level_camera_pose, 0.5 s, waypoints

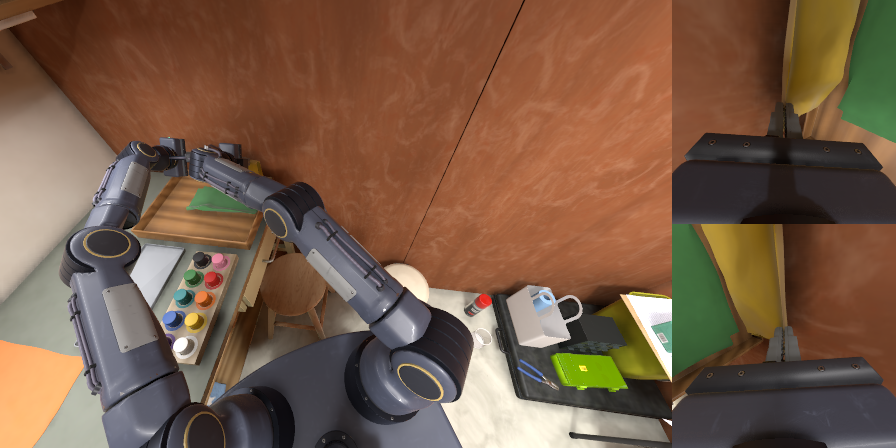R -301 535 663, 10 59 80, 8 -81 59, 2. L -478 533 687, 10 59 80, -7 81 -58, 2. Base. Camera 674, 0 80 60, 100 0 0
R425634416510559580508419559002 L381633422510559580493581442002 B500500500

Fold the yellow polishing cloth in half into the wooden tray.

R425635415510560580508420559000 L381635421510559580492581441000
